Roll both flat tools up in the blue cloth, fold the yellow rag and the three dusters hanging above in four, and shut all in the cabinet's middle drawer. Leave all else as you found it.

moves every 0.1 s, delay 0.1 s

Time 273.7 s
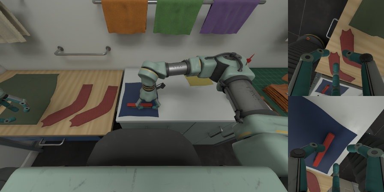C552 R503620329500600500499500400088t500447646i545526646m455526646e573553325 L361592301500600500415500553039t500527647i524486647m476486647e353557235 E500552

Rt500472501
Rt500486498i515509498m485509498
Ri507504498
hold
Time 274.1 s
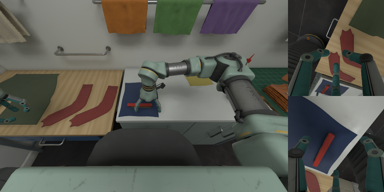C552 R503620329500600500499500400142t500419647i570540647m431540647e573553325 L361592301500600500415500553039t500527647i524486647m476486647e353557235 E500552

hold
hold
Le500503502
L501498498e501507505
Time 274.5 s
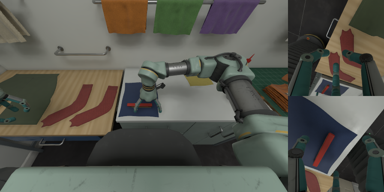C552 R503620329500600500499500400142t500418646i571541647m429541647e573553325 L361592301500600500415500553039t500527647i524486647m476486647e353557235 E500552

Le501510506
hold
L501498498e501509506
Le501509506
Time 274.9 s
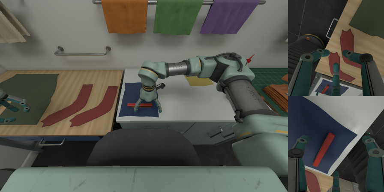C552 R503620329500600500499500400142t500418646i571541647m429541646e573553325 L361593301500600500415500553039t500527647i524486647m476486647e353560236 E500552

hold
Rt500503500i498499500m502498500 Lt500499500i498501500m502501500e501508506
Rt500512500i490494500m510494500 L503498498t500496499i495502499m505502499
Rt500512500i490494500m510494500 L505498499500501500500t500499500i498501500m502501500
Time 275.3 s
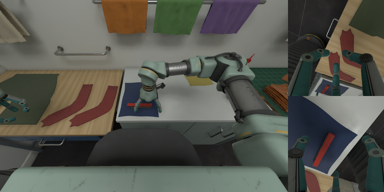C552 R503620329500600500499500400138t500423647i567539647m434538647e573553325 L361592301500600500415500553036t500526646i523487646m478487646e353563237 E500552

R502499498t500510500i491494500m510495500 L509498500500503500500e501503507
R503499498t500507500i491495500m510495500 L513498502500504500500e500499507
R504500497t500505500i490495500m510494500 L519498504500506500500e500498509
R504500497t500505500i490495500m510494500 L523499505500507500500
